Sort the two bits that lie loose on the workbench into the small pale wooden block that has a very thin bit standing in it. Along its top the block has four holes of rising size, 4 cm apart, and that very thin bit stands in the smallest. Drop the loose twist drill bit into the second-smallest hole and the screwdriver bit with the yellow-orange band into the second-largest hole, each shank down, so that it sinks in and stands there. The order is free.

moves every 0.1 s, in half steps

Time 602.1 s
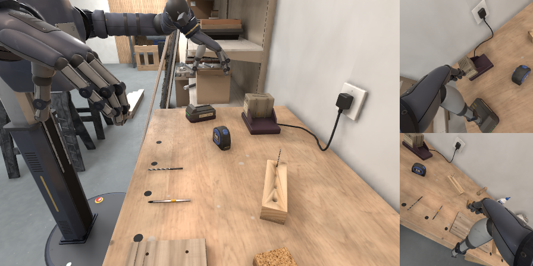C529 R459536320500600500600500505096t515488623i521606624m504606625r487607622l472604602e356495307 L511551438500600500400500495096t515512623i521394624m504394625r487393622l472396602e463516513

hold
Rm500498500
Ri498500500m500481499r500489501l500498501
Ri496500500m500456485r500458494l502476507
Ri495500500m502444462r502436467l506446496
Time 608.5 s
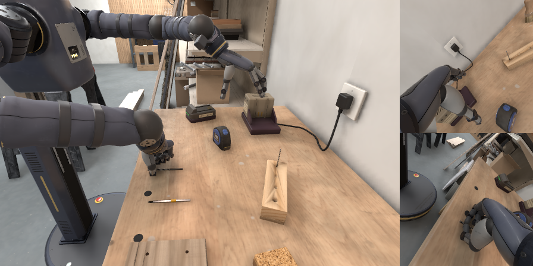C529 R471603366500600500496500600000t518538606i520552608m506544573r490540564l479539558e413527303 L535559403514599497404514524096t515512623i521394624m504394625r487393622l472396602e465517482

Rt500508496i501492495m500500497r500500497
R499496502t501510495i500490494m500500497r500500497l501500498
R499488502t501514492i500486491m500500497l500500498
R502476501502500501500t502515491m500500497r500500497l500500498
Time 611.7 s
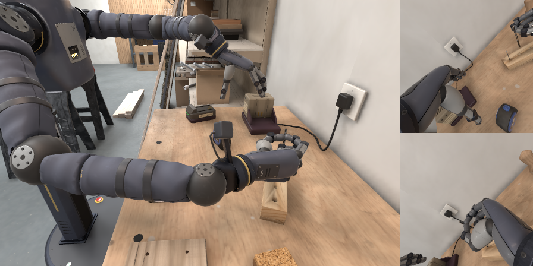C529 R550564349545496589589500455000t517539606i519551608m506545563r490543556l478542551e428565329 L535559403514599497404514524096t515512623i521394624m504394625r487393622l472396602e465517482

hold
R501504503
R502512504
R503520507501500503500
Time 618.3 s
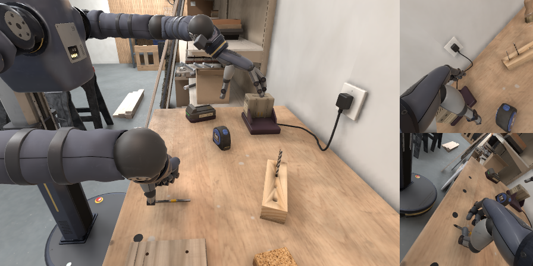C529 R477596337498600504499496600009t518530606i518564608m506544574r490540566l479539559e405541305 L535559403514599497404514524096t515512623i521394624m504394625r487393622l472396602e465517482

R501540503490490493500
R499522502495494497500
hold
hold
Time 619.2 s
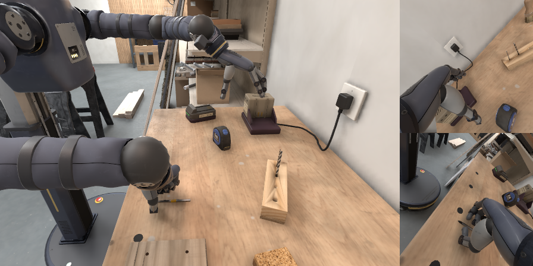C529 R477601336500600500495500600009t518530606i518564608m506544574r490540566l479539559e405543305 L535559403514599497404514524096t515512623i521394624m504394625r487393622l472396602e465517482

R500510500e504498501
R500510500
R500510500
R499512502
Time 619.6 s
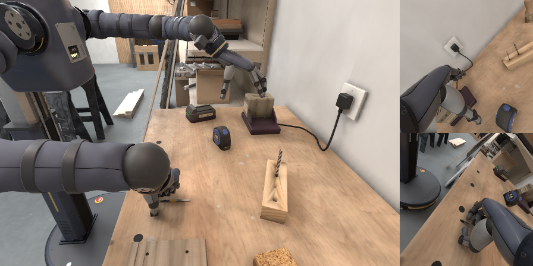C529 R477603336500600501495499600009t518530606i518564607m506544574r490540566l479539559e406544306 L535559403514599497404514524096t515512623i521394624m504394625r487393622l472396602e465517482

R500510500499500502500
R500512500
R500500500500500500500
Rt499500501i499500502
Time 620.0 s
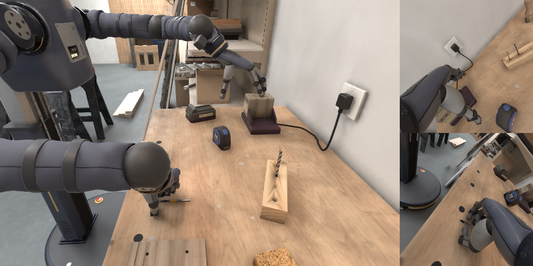C529 R477603336500600500495500600009t518530606i518564607m506544574r490540566l479539559e406544306 L535559403514599497404514524096t515512623i521394624m504394625r487393622l472396602e465517482

hold
hold
hold
hold
Rt500505500i500495501
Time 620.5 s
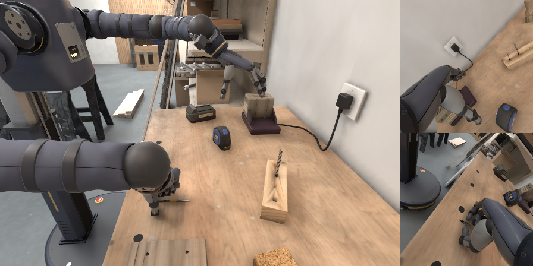C529 R477603337500600500495500600009t517530607i518563608m506544574r490540566l479539559e406544306 L535559404514599497404514524096t515512623i521394624m504394625r487393622l472396602e465517482

Ri501495500
Ri501495500
R498500499i501495500
Rt500501500i500495500
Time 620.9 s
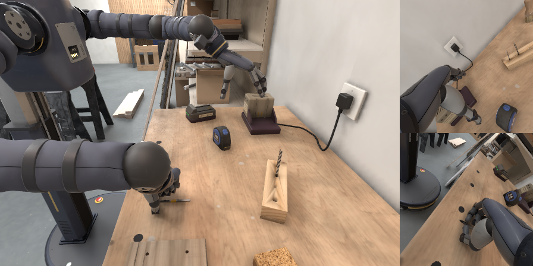C529 R477603337500600500495500600001t517535607i519558608m506544574r490540566l479539559e406544306 L535559404514599497404514524096t515512623i521394624m504394625r487393622l472396602e465517482

Rt500502500i500495500
R500502500t500503500i500495500
Rt500503500
R500500500t500500499i500499500
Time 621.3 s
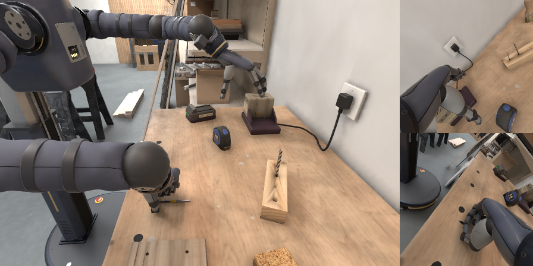C529 R477603337500600500495500600000t517537607i519553608m506544574r490540566l479539559e406544306 L535559404514599497404514524096t515512623i521394624m504394625r487393622l472396602e465517482

Rt501501498i501498498
R501502498t501503497i501496497m500500498r500500498l500501498
Rt501504498i501495498m500500497r500500497
Rt500505498m500500497l501500497
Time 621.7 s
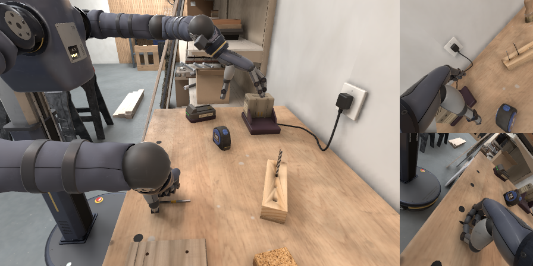C529 R477603336500600500495500600000t518537606i519552608m506544572r490540564l479539558e406544306 L535559403514599497404514524096t515512623i521394624m504394625r487393622l472396602e465517482

Ri501495497m500500497r500500497l501500498
Rt501507497i501494496m500500497r500500497l501500498
Ri501493496m500500497l500500498
Rt501508497m500500497r500500497l500500498
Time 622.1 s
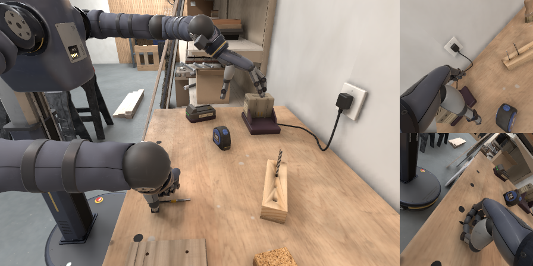C529 R477603336500600500495500600000t517537606i519552608m506544568r490540561l479539555e406544306 L535559403514599497404514524096t515512623i521394624m504394625r487393622l472396602e465517482

R500496500t501508496i501492495m500500497r500501498l500501498
R500488500t501509496
R502472501502502501500t501510495i502490493l500501499
R506452502503504502500r500501499
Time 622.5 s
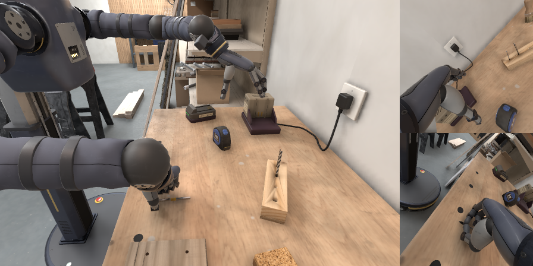C529 R477600336499600501496499600000t517537606i519552608m507544566r490541559l479540553e405542305 L535559403514599497404514524096t515512623i521394624m504394625r487393622l472396602e465517482

R519444500510510507500t502511494i502489492
R533448497522522514500
R547456497532532521500t502511494i502488491m500501500
R554458497537536524500
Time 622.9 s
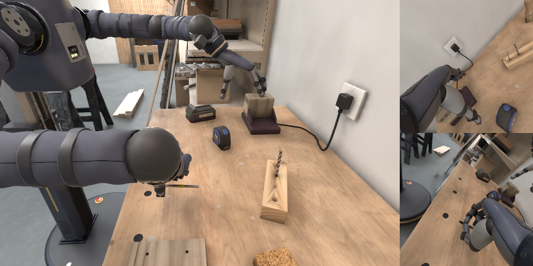C529 R484588337491598516512485598000t517538606i520552608m506544565r490541558l479541553e411544307 L535559403514599497404514524096t515512623i521394624m504394625r487393622l472396602e465517482

R554458497537536524500t502512493i502487490m500501499r499501499l500501499
R554458497537536524500
R554458497537538524500t502514492i503485489
R554458497537538524500
